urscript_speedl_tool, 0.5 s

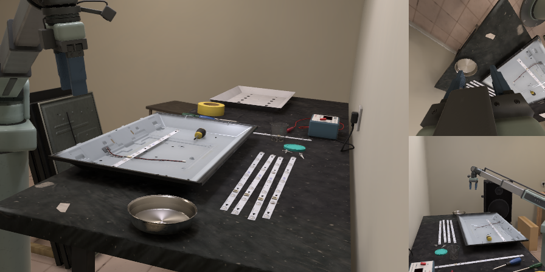R -249 138 877, 13 99 9, -55 0 83, 60. Camera 433, 2 24 97, 100 -7 0

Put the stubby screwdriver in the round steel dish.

speedl(in_tool([-0.177, 0.141, 0.091, -0.12, -0.12, -0.19]), a=5)
rq_move(92)
